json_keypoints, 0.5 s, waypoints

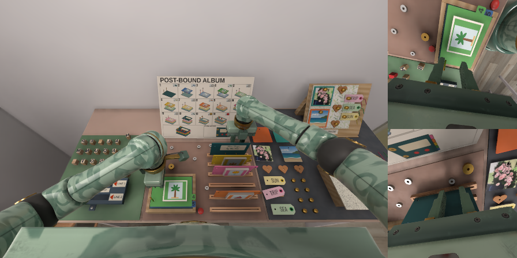R 472 -191 853, -15 -1 -99, 1 -100 0, 29. L 293 112 923, 0 1 -100, -100 0 0, 33. Base. Head 0 54. Camera 107 0 1473, 58 0 -81, 0 -100 0
{"right": {"points": [490.0, -190.3, 971.5, 472.3, -166.5, 852.7, 472.5, -215.4, 852.9]}, "left": {"points": [292.9, 111.4, 1043.0, 266.3, 112.1, 923.0, 319.6, 112.3, 923.1]}, "base": [0.0, 0.0, 0.000], "head": [0.000, 0.948]}

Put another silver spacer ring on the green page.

{"right": {"points": [489.7, -190.1, 918.5, 472.4, -166.2, 799.7, 472.7, -215.1, 799.9]}, "left": {"points": [389.5, 152.9, 1004.6, 365.1, 153.9, 884.7, 413.2, 154.1, 884.6]}, "head": [0.002, 0.947]}
